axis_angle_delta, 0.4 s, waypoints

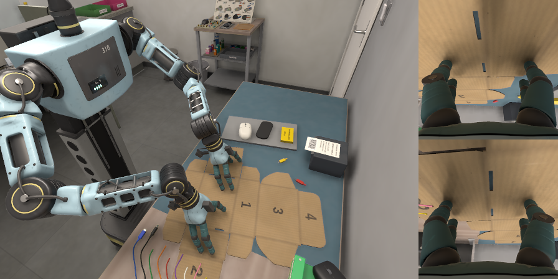R 579 -222 822, 41 4 -91, -9 100 0, 112, tips 18 -66 131, 19 66 131, -19 66 131, -19 -66 131. L 566 -3 822, 41 3 -91, -9 100 0, 112, tips 18 66 131, 19 -66 131, -19 -66 131, -19 66 131. Base. Camera 724 -505 1467, -32 67 -67, 92 38 -6

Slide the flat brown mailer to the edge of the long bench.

right position: -1.9 1.1 -0.4; rotation: 0.01 0.92 0.39 0.1; thumb: 0.0 0.0 0.0; index: 0.0 -0.1 0.0; ring: 0.0 0.0 0.0
left position: -1.7 1.1 -0.4; rotation: 0.52 0.80 -0.31 0.2; thumb: 0.0 0.0 0.0; index: 0.0 0.0 0.0; middle: 0.0 0.0 0.0
base: 0.0 0.0 0.0
